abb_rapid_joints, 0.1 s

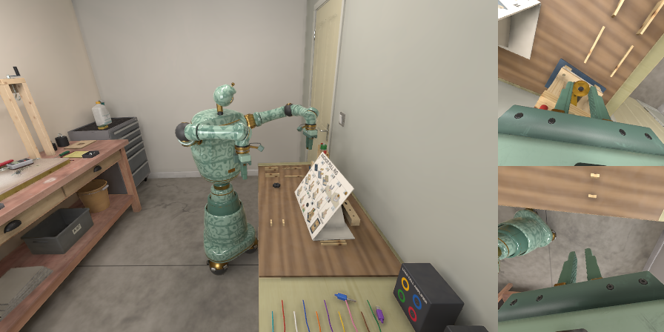R joints 124 30 -111 70 -102 110 -66, 586 -231 275, 0 0 -100, 91 -41 0, 17. L joints 123 59 -109 89 -114 113 54, 511 379 237, -1 -1 -100, -88 47 0, 30. Torso joints 302. Base. Camera 1355 -831 765, -70 58 -41, 65 76 -5
T_ROB_R: MoveAbsJ [123.6,30.2,-111.5,69.5,-102.4,109.8,-65.9], vmax, fine, tool0;
T_ROB_R: g_MoveTo 16.9;
T_ROB_L: MoveAbsJ [122.8,58.9,-108.8,89.4,-114.0,112.8,53.6], vmax, fine, tool0;
T_ROB_L: g_MoveTo 29.7;
Set_torso [302.0];
Set_base [0.0,0.0,0.0];

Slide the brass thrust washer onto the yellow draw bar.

T_ROB_L: MoveAbsJ [125.0,55.2,-110.4,75.4,-115.7,117.7,52.8], vmax, fine, tool0;
T_ROB_L: g_MoveTo 19.8;
Set_base [-0.1,0.1,0.0];
